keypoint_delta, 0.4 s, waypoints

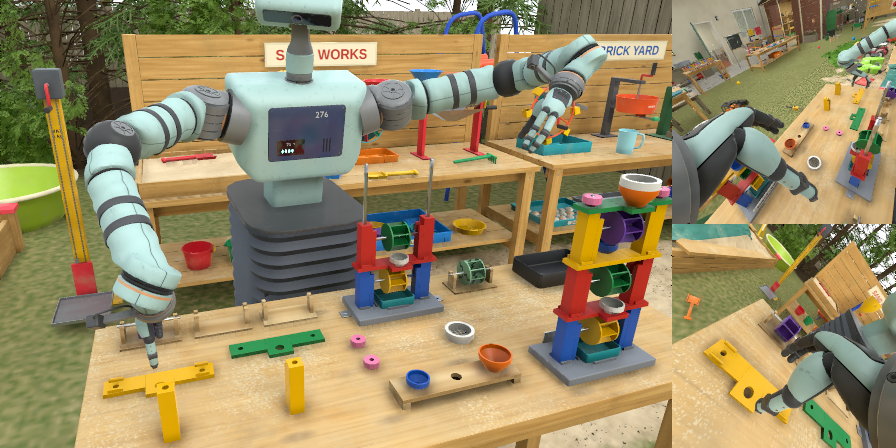R -304 514 736, -1 100 3, -31 -3 95, 66, tips 13 0 105, 17 79 106, 3 79 105. L 372 212 1000, -49 87 10, 21 0 98, 81, tips 13 10 103, 18 -89 104, 3 -90 105. Base. Camera 594, 0 37 93, 100 -1 0

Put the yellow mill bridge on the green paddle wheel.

R501572502499501494497500503t500500500i500500500m500500500 L500500501 B500500500
